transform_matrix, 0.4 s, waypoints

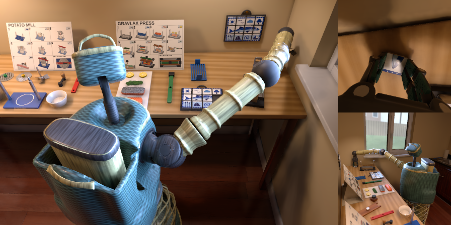R 930 -565 22, 0 0 -100, -100 8 0, 49. Base. Camera -516 -501 997, 64 29 -71, 38 -92 -4
matrix: -0.078 -0.997 -0.001 0.930 -0.997 0.078 -0.003 -0.565 0.003 0.001 -1.000 0.022; gripper: 0.049
base: 0.000 0.000 0.000

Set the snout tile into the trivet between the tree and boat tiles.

matrix: -0.070 -0.998 -0.001 0.930 -0.998 0.070 -0.002 -0.566 0.002 0.001 -1.000 0.029; gripper: 0.039
